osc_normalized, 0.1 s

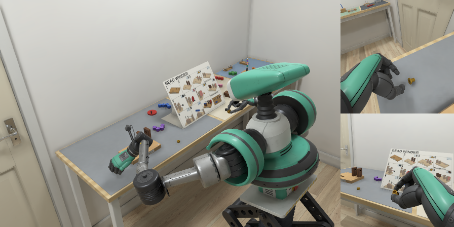R 448 -314 937, 42 65 -64, 84 -1 54, 0, tips 15 36 124, 16 59 126, 7 44 68, -10 41 61, -22 40 55. L 612 354 852, 45 -4 -89, -12 -99 -2, 15, tips 15 -25 124, 15 -68 125, 6 -43 74, -10 -40 66, -22 -39 60. Base. Camera -410 906 1773, 65 -58 -50, -69 -72 -6

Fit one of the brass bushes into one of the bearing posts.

[0.000, 0.000, 0.000, 0.000, 0.000, 0.000, 0.99, 0.000, 0.000, 0.000, 0.000, 0.000, 0.000, 0.000, 0.000, 0.000, 0.000, 0.000, 0.000, 0.000, 0.000, 0.000, 0.042, -0.011, -0.031, 0.000, 0.000, 0.056, 0.68, 0.000, 0.000, 0.000, 0.000, 0.000, 0.000, 0.000, 0.000, 0.000, 0.000, 0.000, 0.000, 0.000, 0.000, 0.000, 0.000, 0.000, 0.000]
